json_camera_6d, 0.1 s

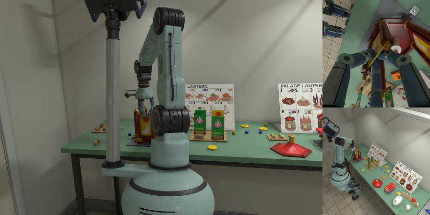R -82 42 1295, 4 98 17, 21 -18 96, 3, tips 0 -11 147, 6 5 146, -7 5 146. Base. Camera 1274, -4 -98 -21
{"arm": {"position": [-0.082, 0.042, 1.295], "rotation": [-0.976, 0.002, 0.218, 0.214, -0.179, 0.960], "gripper": 0.003, "thumb": [0.000, -0.011, 0.147], "index": [0.006, 0.005, 0.146], "middle": [-0.007, 0.005, 0.146]}, "base": [0.000, 0.000, 0.000]}

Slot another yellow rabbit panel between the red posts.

{"arm": {"position": [-0.082, 0.043, 1.295], "rotation": [-0.976, 0.002, 0.218, 0.214, -0.179, 0.960], "gripper": 0.016, "thumb": [0.000, -0.021, 0.147], "index": [0.015, 0.010, 0.146], "middle": [-0.015, 0.010, 0.146]}, "base": [0.000, 0.000, 0.000]}
